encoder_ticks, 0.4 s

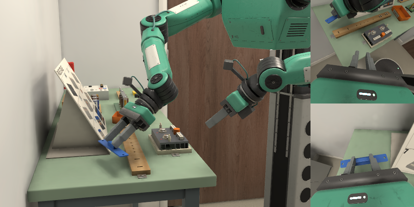R joints 71 -9 -111 57 -155 58 98, 734 152 78, 78 4 -63, 5 -100 0, 43. L joints 12 70 -40 120 -101 33 -27, 481 265 125, 40 -62 -68, -84 -55 1, 22. Torso joints 800. Base. Camera 1067 1077 388, -44 -87 -21, -89 45 -1
2859,1945,785,2694,284,2706,3160,43,2182,2839,1595,3408,895,2428,1742,22,800,0,0,2048

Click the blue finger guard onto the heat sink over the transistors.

2894,1973,753,2921,299,2939,3323,33,2182,2837,1594,3406,893,2428,1741,22,802,0,0,2048
